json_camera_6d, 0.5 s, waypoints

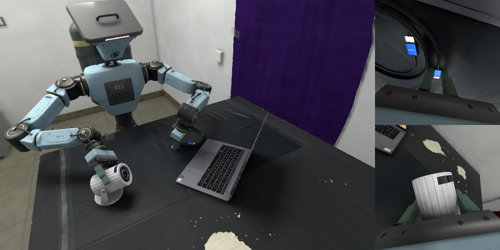R -263 198 765, 58 74 -34, -31 -18 -93, 81. L -53 102 1017, -26 73 63, -46 49 -74, 22. Camera 634, -6 -85 -53
{"right": {"position": [-0.263, 0.198, 0.765], "rotation": [0.754, -0.645, -0.122, -0.307, -0.183, -0.934], "gripper": 0.081}, "left": {"position": [-0.053, 0.102, 1.017], "rotation": [0.852, 0.480, -0.211, -0.458, 0.485, -0.745], "gripper": 0.022}}

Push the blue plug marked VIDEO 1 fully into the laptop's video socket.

{"right": {"position": [-0.263, 0.199, 0.766], "rotation": [0.755, -0.644, -0.121, -0.307, -0.184, -0.934], "gripper": 0.072}, "left": {"position": [-0.052, 0.102, 1.017], "rotation": [0.852, 0.479, -0.212, -0.458, 0.486, -0.744], "gripper": 0.000}}
